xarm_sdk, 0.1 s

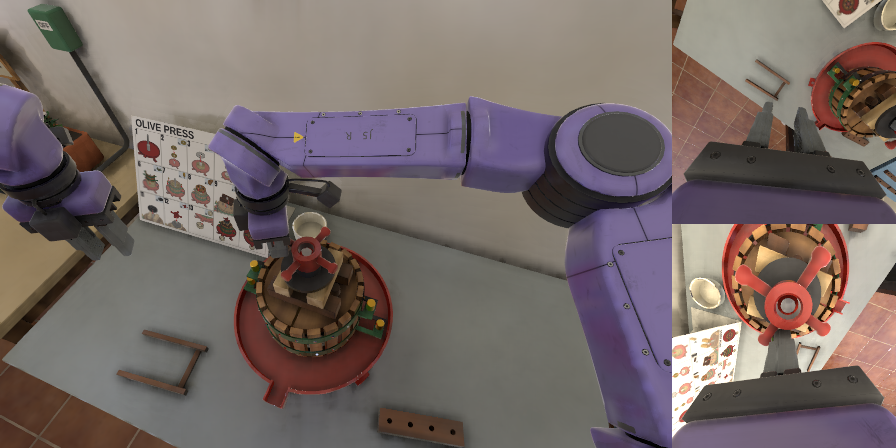R 420 95 310, 0 -1 -100, -99 -17 0, 0. L 390 331 363, 0 0 -100, 17 -98 0, 32. Base. Head 0 52. Camera 125 0 754, 62 0 -79, 0 -100 0
right.set_servo_cartesian([420.3, 94.6, 309.5, 179.8, -0.3, -80.3])
right.set_gripper_position(0)
left.set_servo_cartesian([389.7, 330.7, 362.6, -179.9, -0.2, 10.1])
left.set_gripper_position(291)
base.move(0.0, 0.0, 0.0)
head.move(0.1, 51.9)

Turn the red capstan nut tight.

right.set_servo_cartesian([427.1, 93.7, 309.4, 180.0, -0.3, -80.1])
right.set_gripper_position(1)
left.set_servo_cartesian([390.0, 330.9, 362.4, -179.9, -0.2, 10.1])
base.move(0.1, 0.0, 0.0)
head.move(0.1, 51.8)
